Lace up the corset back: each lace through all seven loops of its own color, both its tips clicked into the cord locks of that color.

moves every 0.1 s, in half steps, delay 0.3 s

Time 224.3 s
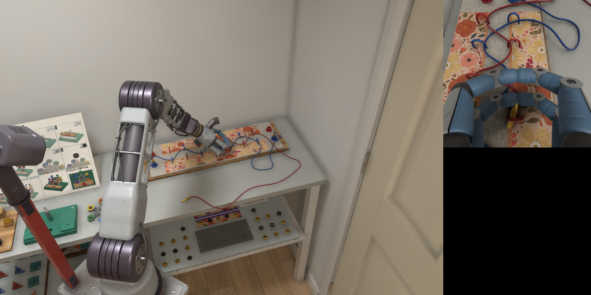C542 R485759546569570518525500403000t518496630i518505630m482506631r482494631e431647470

Rt500490502i500511501m500510500r500490500
Rt500492502i500510502m500511501r500489502
R500498500m500505501r500495501
R501482502
R500468503
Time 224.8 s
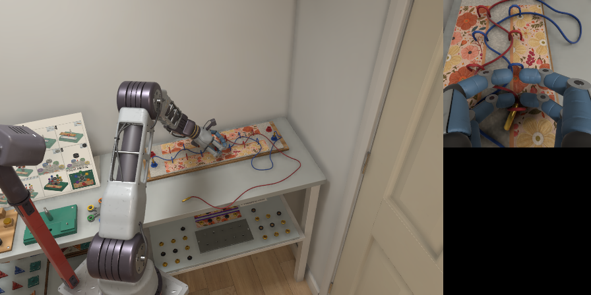C542 R483761546569570518525500403010t518486630i518512630m482513630r482487630e429648470

R487466500
R476476496
R469494494
R471510492
R481512495
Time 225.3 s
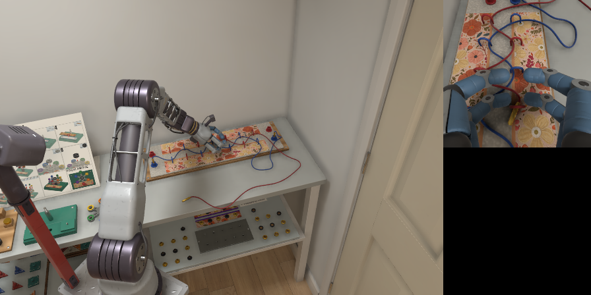C542 R482756546569570518525500403015t518484631i518516630m482516630r482484630e428645468

hold
hold
hold
R498510507
R494520512t500503500i500499500m500498500r500502500
R496526511t500506500i500495500m500495500r500505500
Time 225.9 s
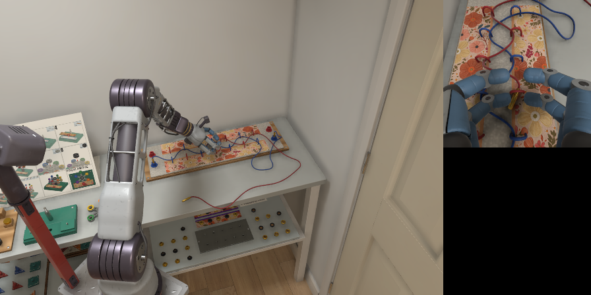C542 R477756545569570518525500403015t518484631i518516630m482516630r482484630e425644468

R498522504
R500514500t500504500i500495500m500495500r500505500
R500506500t500503500i500495500m500495500r500505500
Rt500503500i500495500m500495500r500505500
Rt500503500i500495500m500499500r500502500
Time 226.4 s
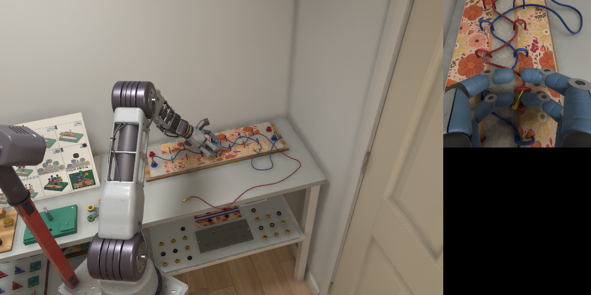C542 R476761546569570518525500403006t518489631i518512630m482512630r482488631e425647471

Rt500504500i500496500m500500499r500500499
Rt500501498i500497498m500495497r500505497
Rt500503497i500494496m500492496r500508496
Rt500500498i500498498m500496498r500504498
hold
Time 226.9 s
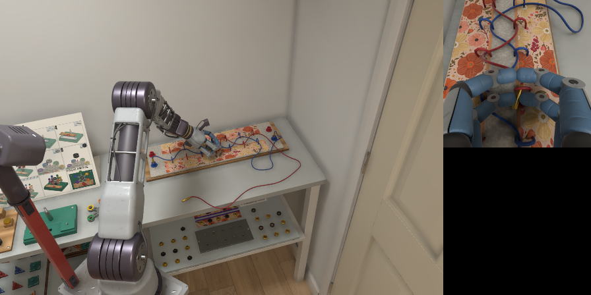C542 R476761546569570518525500403000t518493631i518507631m482510631r482490631e425648471

R500500500
R497492500
R492486496
R483486491m500496498
R472494484
R468498482
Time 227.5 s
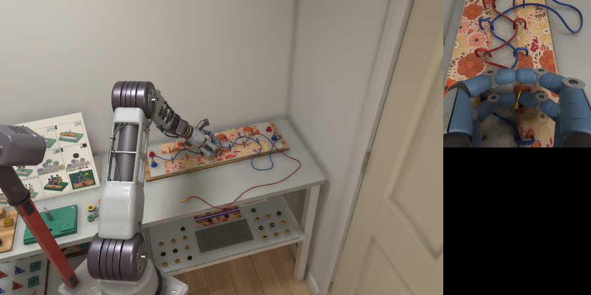C542 R476760546569570518525500403000t518492630i518506630m482510631r482491631e425648471

R472502481
R484508490t500499500i500501500m500498499r500501499
R495510497t500495501i500506501m500503500r500497500
R500510500t500492501i500509501m500506500r500493500
Ri500509500
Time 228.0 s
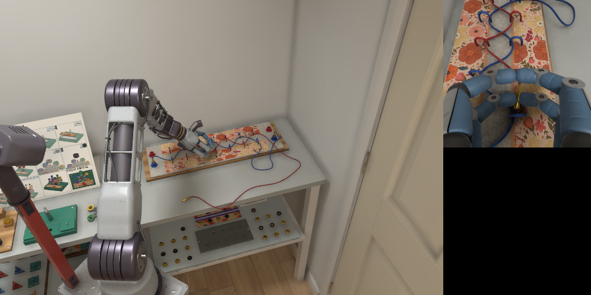C542 R470759543569570518525500403000t518492630i518506630m482510631r482491630e421644469

hold
R503500500
R510496503
R517492505
R530492509
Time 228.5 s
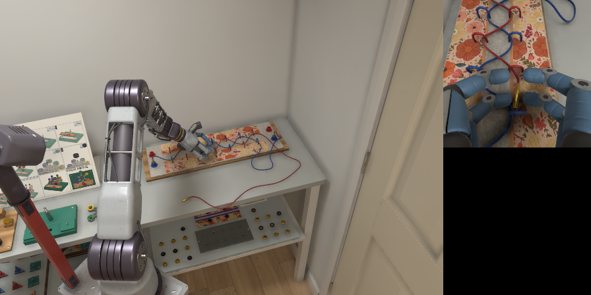C542 R469761542569570518525500403015t518484631i518516630m482515631r482484630e421645469

R537496511
R529500508
hold
hold
R500500500
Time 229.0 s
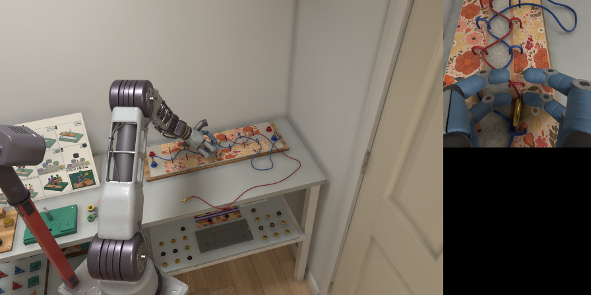C542 R476759544569570518525500403016t518484631i518516630m482516631r482484630e424645469

Rt500503500i500499500m500498500r500502500
R500506497t500506500i500496500m500495500r500505500
R501512494m500495500
R501512494t500504500i500496501m500495500r500505500
Rt500503500i500496500m500495500r500505500
Rt500503500i500495500m500495500r500505500
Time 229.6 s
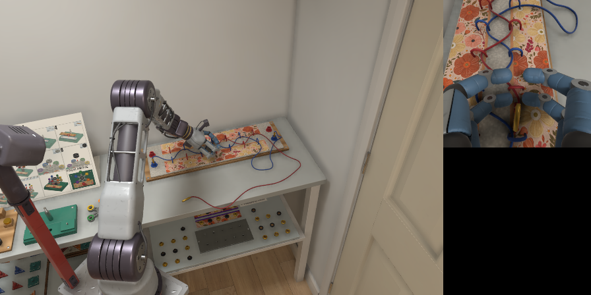C542 R476760544569570518525500403010t518488631i518514630m482513631r482487631e425646470

Rt500504500i500495500m500495500r500505500
Rt500504500i500495500m500495500r500505500
Rt500504499i500495500m500494499r500506499
Rt500505500i500495500m500493499r500507499
Rt500505499i500494499m500498498r500502498
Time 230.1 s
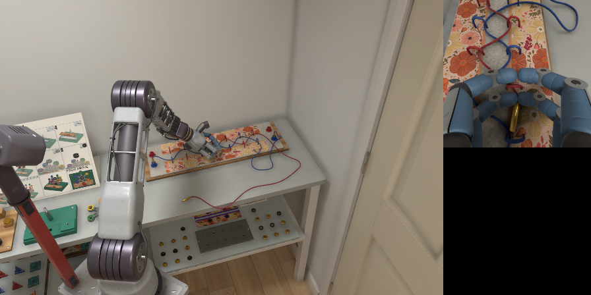C542 R476761543569570518525500403000t518493631i518508631m482507632r482492631e425646470

Rt500505499i500493499
Rt500507495i500488493m500487492r500513492
Rt500514488i500478482m500476483r500523483
Rt500521480i500470470m500468471r500532472
R499490498t500522479i500468468m500466467r500534468
